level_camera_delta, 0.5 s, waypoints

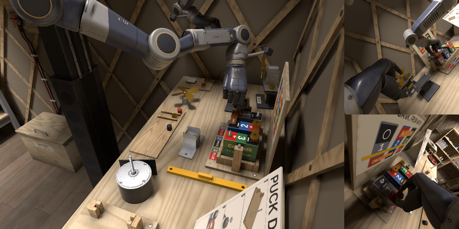R 205 441 663, 0 100 0, -16 0 -99, 10, tips 15 28 124, 16 62 125, 6 45 63, -10 43 55, -22 42 51. L 167 314 981, 36 85 -37, -59 52 61, 31, tips 15 -15 125, 15 -78 125, 6 -43 74, -10 -41 66, -22 -39 59. Base. Camera 574, -3 57 82, 100 5 0

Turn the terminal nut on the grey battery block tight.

R500500500500465500502t500498500i500501500m500500500r500500500l500500500 L500500500500500500499t500501500i500500500m500499499r500500499l500500499 B500500500
